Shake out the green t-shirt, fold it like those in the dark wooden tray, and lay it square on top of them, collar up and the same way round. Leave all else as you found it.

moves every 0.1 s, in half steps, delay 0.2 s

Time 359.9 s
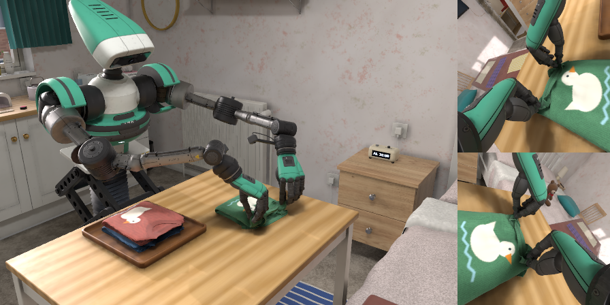C520 R516645510500600500600500496000t516538625i522552626m508552626r487547621l472549609e410604523 L541645533500600500493500600000t513455623i522450625m503448626r487453622l472451609e500598630

hold
Rt505544474i496473486m497486492 Lt508462477r500499500l500499500
R500498500t503530485i498485493m497494495r499508502l498507501 Lt505477488i498511495m502504496r499491501l498493501
Rt500501497i499509500m496513499r499518502l498522502 L502498501t503506499i499488501m501487500r498479502l497478502
Rt499478500i499524500m499524501r498530501l500530500 Lt502530501i499472500m501474500r499470501l499471500
R502498501t499472500i499524499m499527499r501522500 L500498500499500502500t503536502i499470499m501479499r501480499l502475499
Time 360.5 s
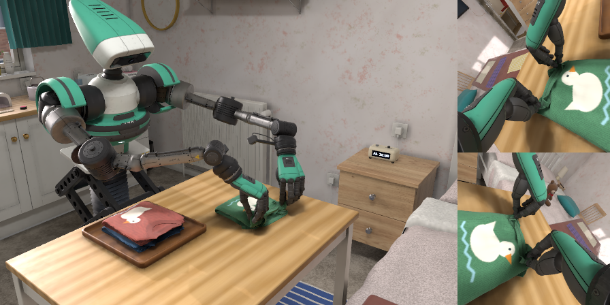C520 R516645510500600500600500496000t516538625i522553626m507553626r487549622l472550610e410604523 L542645533500600500493500600000t513455623i522450625m503447626r487451622l472450610e500598630

Rt499473500i499523498m499518499r502511499 Li499478498m500484499
R500498500t500489500i500510499m499507499r502507499l501506499 Lt500511500i500491499r501493499l502494499
Rt500498500i500503500 Lt500501500i500499501
Li500501501
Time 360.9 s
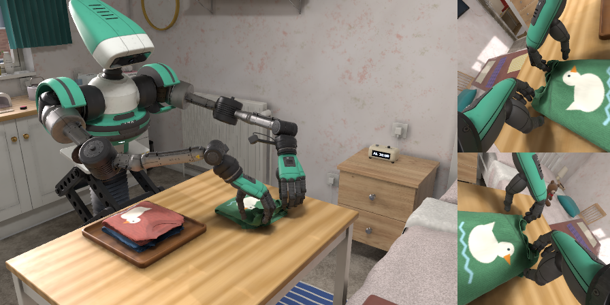C520 R516645510500600500600500496048t515515624i521577626m504579625r487576623l472579610e410604523 L542645533500600500493500600049t515486625i521421625m504422626r487425622l472420610e500598629

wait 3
R500498500 L500498500
R503498499 L501498498
hold
R501498498 L501498498
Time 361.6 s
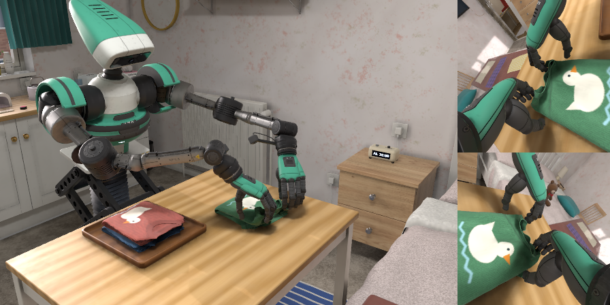C520 R516645510500600500600500496052t515513624i521581626m504581625r488581622l472583609e410604523 L542645533500600500493500600052t515487625i521420626m504419625r487419622l473418609e500598629

R501498498
L500496500
R500498500 L502496501
R501496498
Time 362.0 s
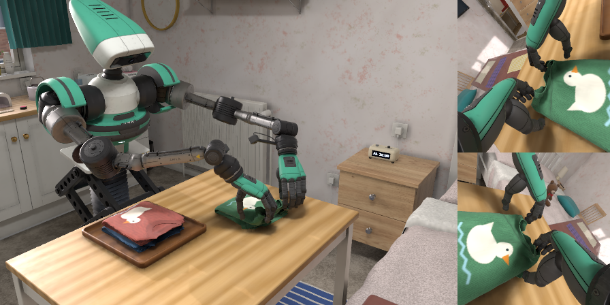C520 R517645509500600500600500496052t515513624i521580626m504581625r488581622l472583609e410604523 L542645532500600500493500600052t515487625i521420626m504419625r487419622l473418609e500598629

L501498498
hold
R500498500 L501498498
hold
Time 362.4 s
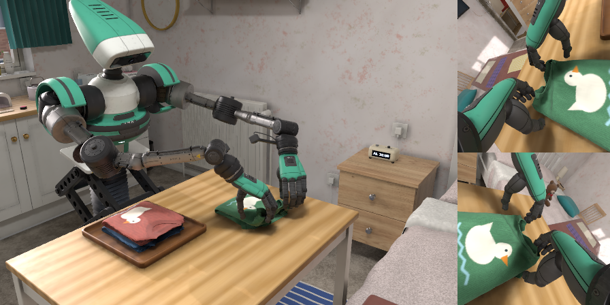C520 R517644509500600500600500496052t515513624i521580626m504581625r488581622l472583609e411603524 L542645532500600500493500600052t515487625i521420626m504419625r487419622l473418609e500598628

R503498499
L500498500
hold
hold
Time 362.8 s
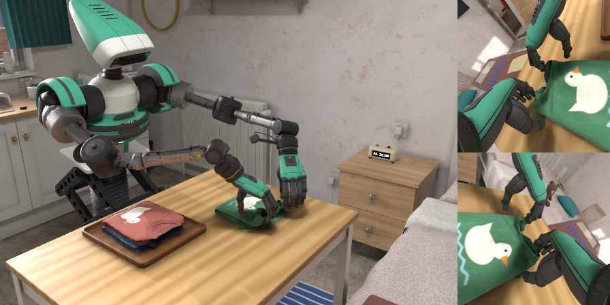C520 R517644509500600500600500496052t515513624i521580626m504581625r488581622l472583609e411603524 L542645532500600500493500600052t515487625i521420626m504419625r487419622l473418609e500597628

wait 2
Rt500499500i500501500m500501500r500501500l500502500 Lt500501500i500499500m500499500r500498500l500498500
R497500501t500493500i500507500m500507500r500507500l500507500 L497502501t500507500i500493500m500493500r500493500l500493499
R497502501500498500500t500491500i500509500m500509500r500509500l500509499 L496506501500502500500t500509500i500491500m500491500r500491500l500494500
R497504501500496500500 L493508502500504500500
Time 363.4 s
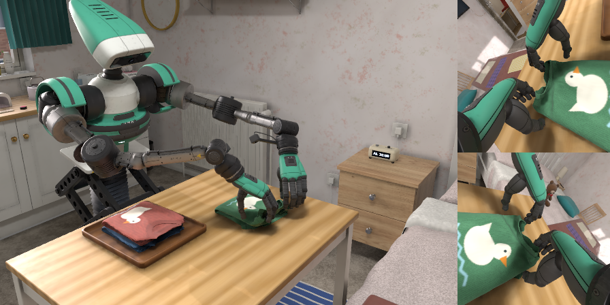C520 R517644509500600500600500496053t515513624i521581626m504581625r488581622l472584609e411603524 L543644532500600500493500600053t515487625i521419626m504419625r487418622l473416609e500597628

R497506501500494500500 L491508501500504500500
R497508503500494500500 L493510502500504500500l500498499
R497508503500494500500 L493512502l500497499
R497510503500494500500 L493514502
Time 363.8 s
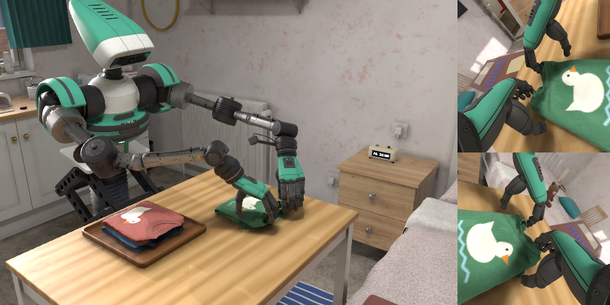C520 R517645509500600500600500499070t515504624i521589626m504589625r488590622l472592608e411604524 L541646532500600500495500600070t515496625i521411626m504411625r487410622l473411609e500598628

R497512503 L495514502
R496514505 L496514501
R497514503 L496512501
R497516503 L496510501
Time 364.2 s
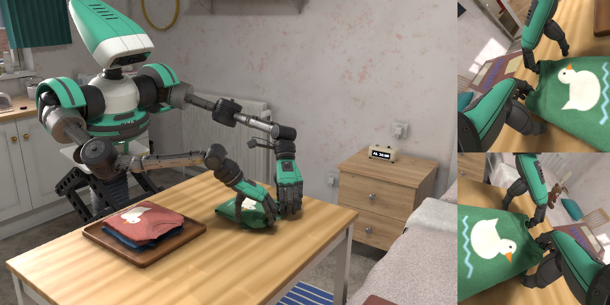C520 R516648510500600500600500502070t515504624i521589626m504589625r488590622l472592608e411605524 L540649532500600500496500600070t515496625i521411626m504411625r487410622l472408608e500600629

R497512503 L499508502
R499508504 L499504502
hold
L500500500
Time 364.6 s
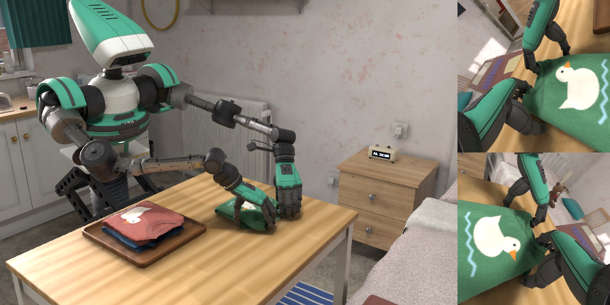C520 R516651510500600500600500502070t515504624i521589626m504589625r488590622l472592608e410606524 L540651532500600500496500600070t515496625i521411626m504411625r487410622l472408608e499601629

L500500500
hold
hold
hold
Rt500505500i500496500m500495500r500496500l501495501 Lt500495500i500504500m500505500r500504500l500505501
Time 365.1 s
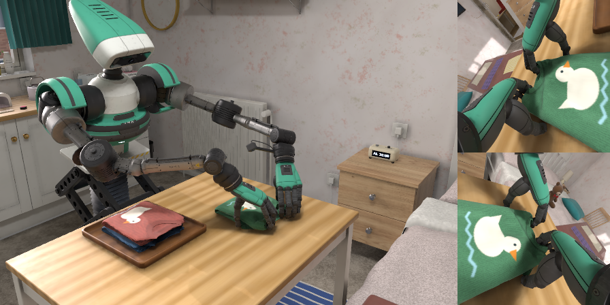C520 R516651510500600500600500502070t515504624i521589626m504589625r488590622l472592608e410607524 L540652532499600500496500600070t515496625i521411626m504411625r487410622l472408608e499601629

hold
Rt500505500i500496500m500495500l500494500 Li500504500m500505500r500504500l500506501
Rt500504500i500496500m500495500r500496500l500495500 Lt500496500i500504500m500505500r500505500l500505500
Rt500504500i500496500m500495500r500495500l500496500 Lt500496500i500504500m500505500r500505500l500504500
Rt500504500i500495500m500495500l500495500 Lt500496500i500504500m500505500r500505500l500504500
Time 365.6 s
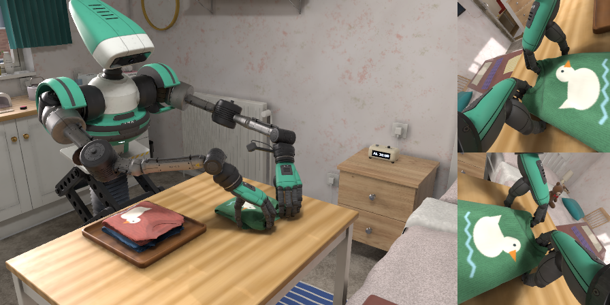C520 R516651510500600500600500502061t515509624i521586626m504584625r488586622l473585609e410607524 L540652532499600500496500600061t515491625i521415626m504416625r487414622l473414609e499601629

Rt500504500i500495500m500495500r500495500l500495500 Lt499496500i500505500m500505500r500505500l500504500
Rt500504500i500495500m500495500r500495500l500496500 Lt499496500i500505500m500505500r500505500l500504500
Rt500504500i500495500m500495500r500495500l500495500 Lt500496500i500505500m500505500r500505500l500504500
Rt500504500i500495500m500495500r500494500l500495500 Lt500496500i500505500m500505500r500506500l500504500
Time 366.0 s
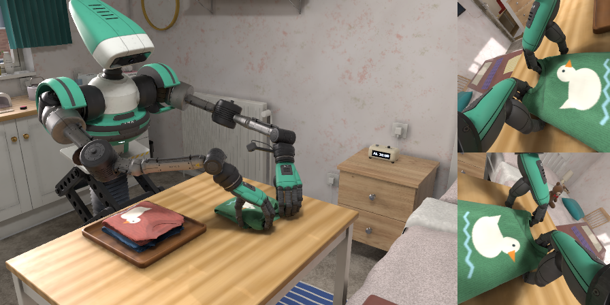C520 R516651510500600500600500502051t515513624i521580626m504578625r488580622l473579609e410607524 L540652532500600500496500600051t515487625i521420626m504422625r487421622l473420609e499601629

Rt500504500i500495500m500495500r500494499l500495500 Lt500496500i500506500m500505500r500506500l500504500
Rt500504500i500495500m500495500r500494499l500495500 Lt500496500i500506500m500505500r500506500l500504500
Rt500504500i500494500m500495500r500494500l500495500 Lt500495500i500506500m500505500r500506500l500504500
Rt500505500i500494500m500495500l500495500 Lt500495500i500506500m500505500r500506500l500504500
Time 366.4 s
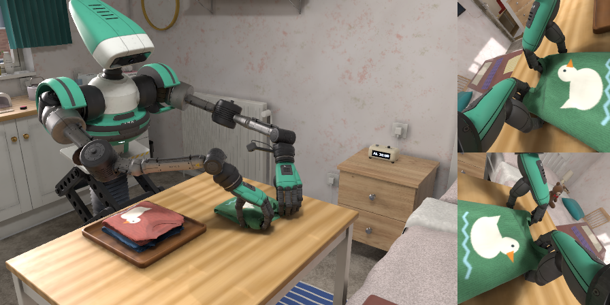C520 R516651510500600500600500502041t515518624i521575626m504572625r488573622l473573609e410607524 L540652532500600500496500600040t515482625i521426626m504428625r487428622l473425609e499601629

Rt500505500i500494500m500495500r500496500l500495500 Lt500495500i500506500m500505500r500506500l500504500
Rt500505500i500494500m500495500r500495500l500495500 Lt500495500i500507500m500505500r500506500l500505500
Rt500505500i500494500m500494500r500495500l500495500 Lt500495500i500507500m500505500r500506500l500505500
Rt500505500i500493500m500494500r500495500l500495500 Lt500495500i500507500m500505500r500506500l500505500
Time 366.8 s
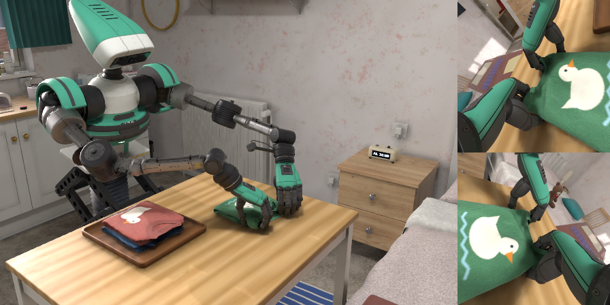C520 R516651510500600500600500502029t515523625i521568626m504566626r488567622l473567609e410607524 L540652532499600500496500600028t515477625i521433626m504434625r487435622l472430609e499601629

Rt500505500i500493500m500494500r500495500l500495500 Lt500494500i500507500m500505500r500506500l500505500
Rt500506500i500493500m500494500r500495500l500495500 Lt500494500i500507499m500505500r500506499l500506500
Rt500506500i500492500m500494500r500495500l500495500 Lt500494500i500508499m500505500r500506499l500506500
Rt500506500i500492499m500494500r500495500l500495500 Lt500494500i500507500m500506500r500506500l500506500
